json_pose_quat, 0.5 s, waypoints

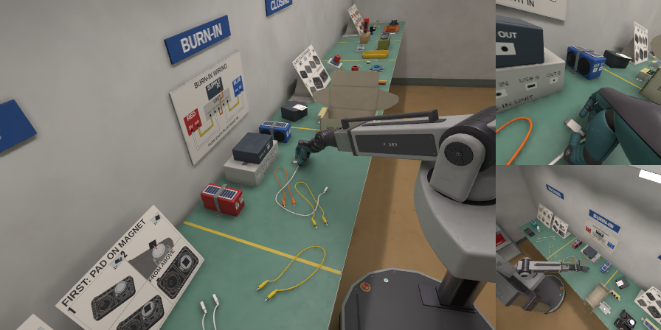R 527 -429 11, 42 14 -90, 32 -95 0, 15, tips 16 23 104, 17 70 106, 6 36 87, -8 32 78, -18 32 71. Base. Camera 374 633 785, 29 -76 -58, -96 -25 -15
{"arm": {"position": [0.527, -0.429, 0.011], "rotation": [0.036, -0.961, -0.158, -0.222], "gripper": 0.015, "thumb": [0.016, 0.023, 0.104], "index": [0.017, 0.070, 0.106], "middle": [0.006, 0.036, 0.087], "ring": [-0.008, 0.032, 0.078], "little": [-0.018, 0.032, 0.071]}, "base": [0.000, 0.000, 0.000]}

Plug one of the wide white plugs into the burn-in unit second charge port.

{"arm": {"position": [0.527, -0.429, 0.025], "rotation": [0.019, -0.979, -0.161, -0.125], "gripper": 0.012, "thumb": [0.017, 0.026, 0.104], "index": [0.017, 0.069, 0.106], "middle": [0.006, 0.036, 0.086]}}
